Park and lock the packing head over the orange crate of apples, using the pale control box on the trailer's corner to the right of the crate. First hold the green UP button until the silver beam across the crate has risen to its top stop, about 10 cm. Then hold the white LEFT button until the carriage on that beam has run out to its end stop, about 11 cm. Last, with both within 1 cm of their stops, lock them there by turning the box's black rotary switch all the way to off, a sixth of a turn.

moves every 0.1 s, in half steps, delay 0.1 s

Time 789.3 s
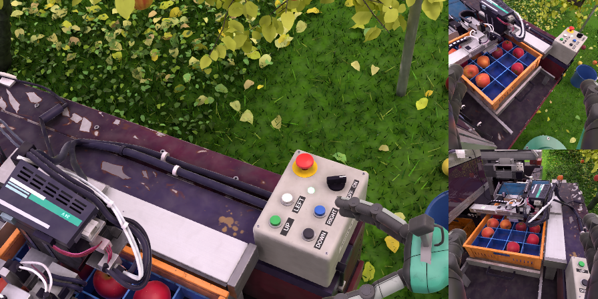C551 R516678348407528525525499597126t500425646i512574647m488574647e587633273 L444672255490552585598493517126t500575645i512426647m488426647e500623159

hold
R499506515499500498500t500506500i500494500m500494500
R498516537497500497500t500512500i500489500m500489500
R499528562494500496500t500511500i500489500m500489500
R498538584493502492500t500509499i500490499m500490499
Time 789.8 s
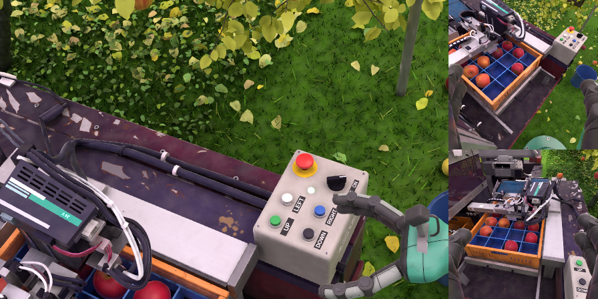C551 R516680353408530524525500597114t500434646i512565647m488565647e588633278 L444673255490552585598493516126t500575645i512426647m488426647e500623158

R496546597492502490500t500507500i500489500m500489500
R495548599491502493500t500506500i500489500m500489500
R493550598491504493500t500506500i500488500m500488500
R493552598492504490500t500506500i500489500m500489500e483508608
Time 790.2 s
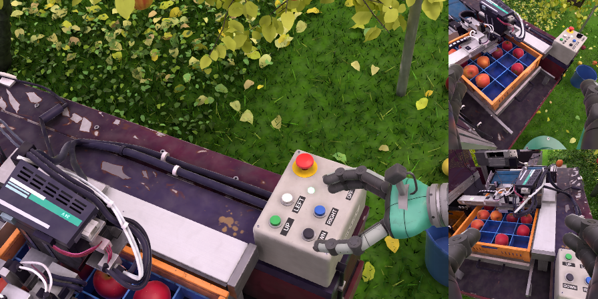C551 R515690373409537521524505597092t500443646i512552647m488552647e592633302 L444673255490552585598493516126t500575645i512426647m488426647e500623158

R494554596492504490500t500507500i500489500m500489500e478510605
R491558594493504492500t500508500i500488500m500488500e477518602
R491560594493504492500t500509500i500488500m500488500e477524602
R487562589492504490500t500509500i500490500m500490500
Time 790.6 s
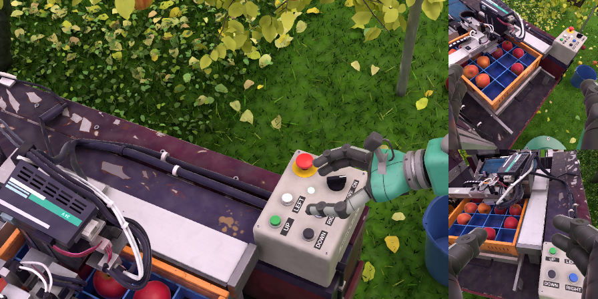C551 R513702393412544518525510596070t500451646i512538647m488538647e587636326 L444673255490552585598493516126t500575645i512426647m488426647e500623158

R485568584492504490500t500509500i500495500m500495500
R481576577493504492500t500509500i500497500m500497500
R476584564493504492500t500507500i500499500m500499500
R471590551492504490500t500507499i500493499m500493499
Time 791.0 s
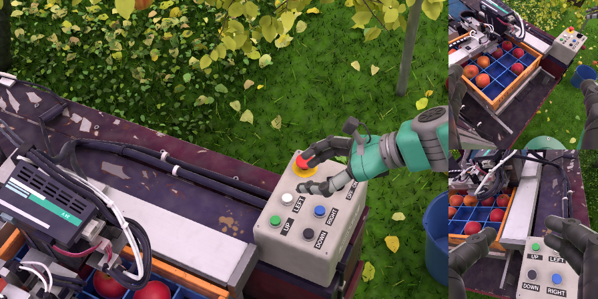C551 R509717410415551516526515595052t500462646i512531647m488531647e581643347 L444673255490552585598493516126t500575645i512426647m488426647e500623158

R470580528495504491500t500502500i500499500m500499500
R474562505496504495500t500504499i500498499m500498499
R486536497499502496500t500503500i500502500m500502500
R494514496
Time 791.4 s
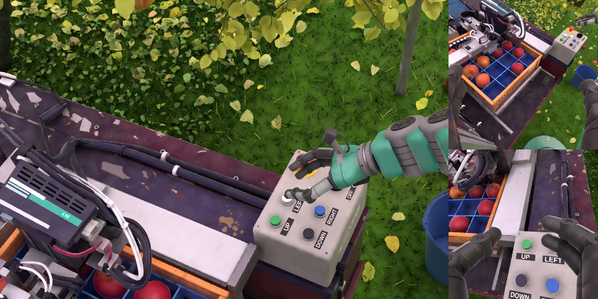C551 R504733415418555514528518594044t500467645i512528646m488528646e576652359 L444673255490552585598493516126t500575645i512426647m488426647e500623158

hold
hold
hold
hold
R481522490
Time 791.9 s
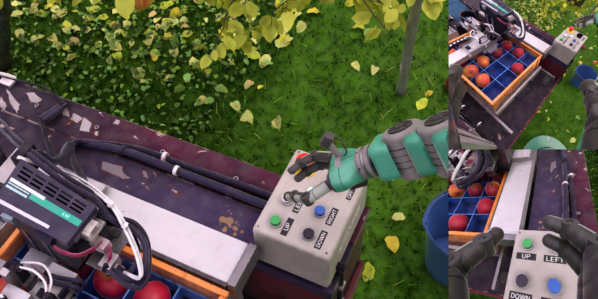C551 R504734415418556515528517594043t500469645i512529646m488529646e575652360 L444673255490552585598493516126t500575645i512426647m488426647e500623159

R462546476
R451564469
R452570468e488546515
R464568477e492546518
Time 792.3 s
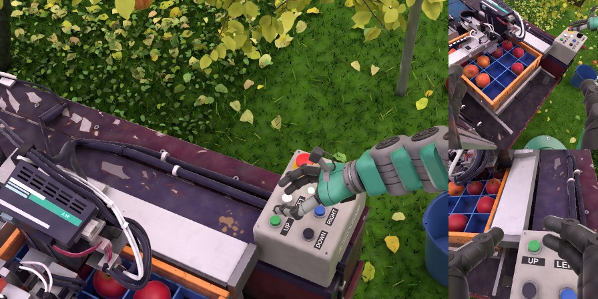C551 R497742411418556515528517594043t500469645i512530646m488530646e574658361 L444673255490552585598493516126t500575645i512426647m488426647e500623159

R481558488e500544519
R491546493e504536516
R497534497
R499528498
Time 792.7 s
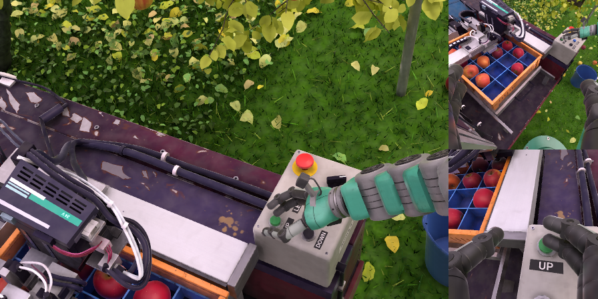C551 R492754407418555515528517594043t500469645i512530646m488530646e574667365 L444673255490552585598493516126t500575645i512426647m488426647e500623158

R500522500
R500512500
hold
hold
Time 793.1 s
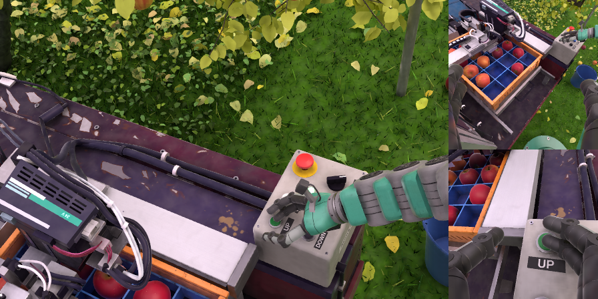C551 R492758407418556515528516595043t500469645i512530646m488529646e575671366 L444673255490552585598493516126t500575645i512426647m488426647e500623159

Rm500502501
hold
hold
hold
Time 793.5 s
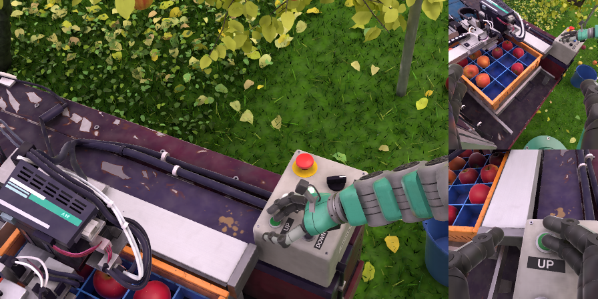C551 R492758407418556515528516595043t500469645i512530646m488529646e575671366 L444673255490552585598493516126t500575645i512426647m488426647e500623159

Rm500503502
hold
hold
Rm500504501
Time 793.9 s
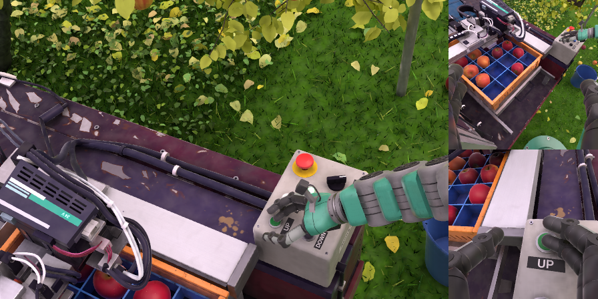C551 R492758407418556515528516595043t500469645i512530646m488529646e575671366 L444673255490552585598493516126t500575645i512426647m488426647e500623159

R499508498
hold
Rm500505502
hold
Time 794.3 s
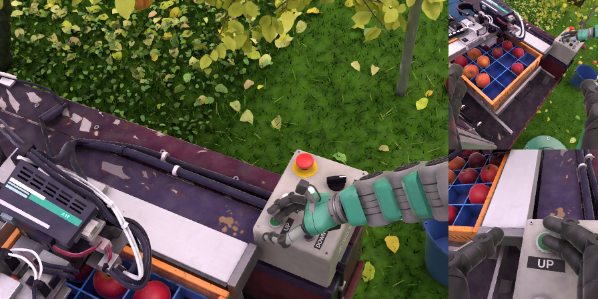C551 R492758407418556515528516595043t500469645i512530646m488529646e575671366 L444673255490552585598493516126t500575645i512426647m488426647e500623159

hold
hold
Rm500506501
hold
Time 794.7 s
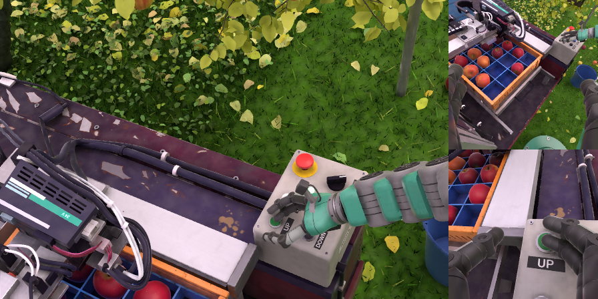C551 R492758407418556515528516595043t500469645i512530646m488529647e575671366 L444673255490552585598493516126t500575645i512426647m488426647e500623159

hold
hold
Rm500507502
hold
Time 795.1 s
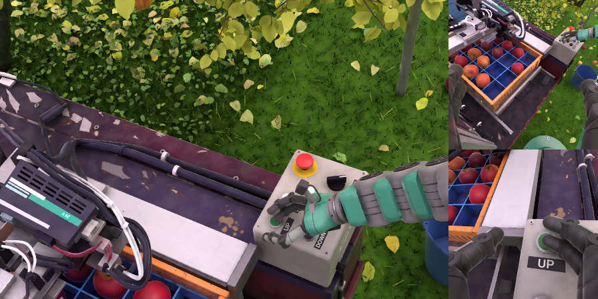C551 R492758407418556515528516595043t500469645i512530646m488529646e575671366 L444673255490552585598493516126t500575645i512426647m488426647e500623159

hold
hold
hold
R500488500m500508502
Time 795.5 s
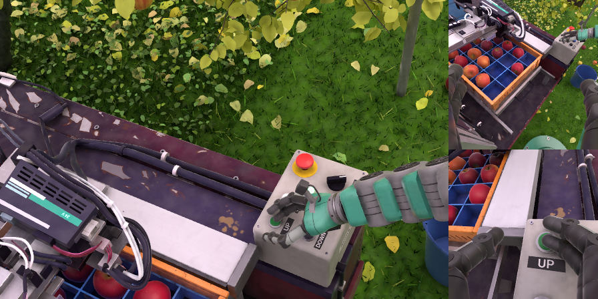C551 R492758407418556515528516595043t500469645i512530646m488529646e575671366 L444673255490552585598493516126t500575645i512426647m488426647e500623159

R504470505
R514466527496502501500
R526474548m500498499
R530492555499500503500m500495498
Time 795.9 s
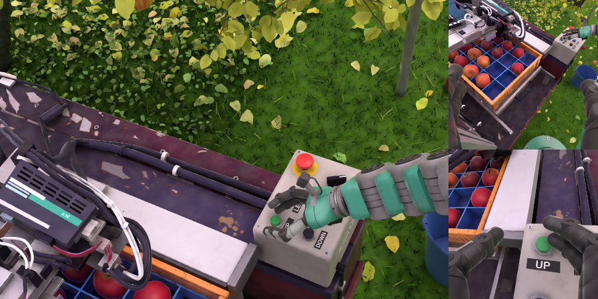C551 R493753410418556515529517594046t500469645i512530646m488536648e574666365 L444673255490552585598493516126t500575645i512426647m488426647e500623159

R530510555m500494498
R519522536
R509526518m500498500
R501528504
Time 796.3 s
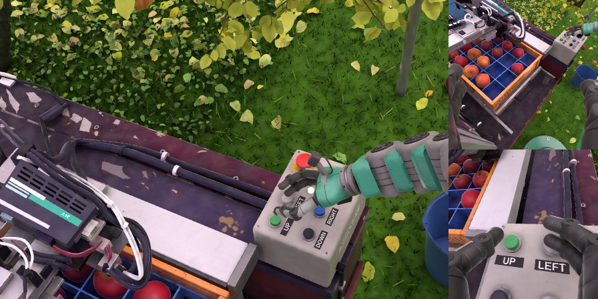C551 R498754420418555514528518594044t500469645i512530646m488531646e574669372 L444673255490552585598493516126t500575645i512426647m488426647e500623158

R500524500
hold
R499508498500500500500
hold
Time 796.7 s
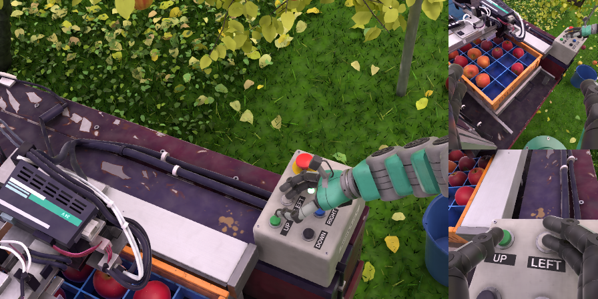C551 R499758421418555515529517594043t500469645i512530646m488529646e575672373 L444673255490552585598493516126t500575645i512426647m488426647e500623158

Rm500502501
hold
hold
hold
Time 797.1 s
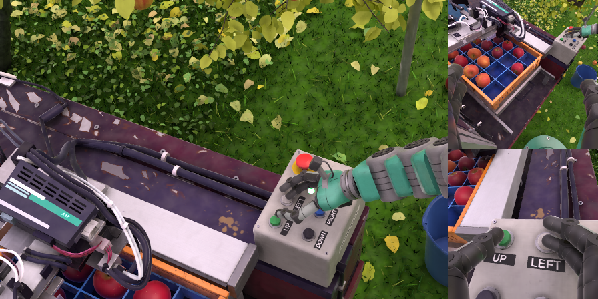C551 R499758421418555515528516594043t500469645i512530646m488529646e576672373 L444673255490552585598493516126t500575645i512426647m488426647e500623159

Rm500503502
hold
hold
Rm500504502
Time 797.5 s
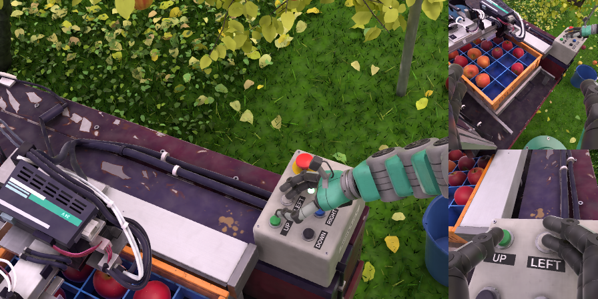C551 R499758421418555516529516594043t500469645i512530646m488529646e576672373 L444673255490552585598493516126t500575645i512426647m488426647e500623159

hold
hold
Rm500505501
hold
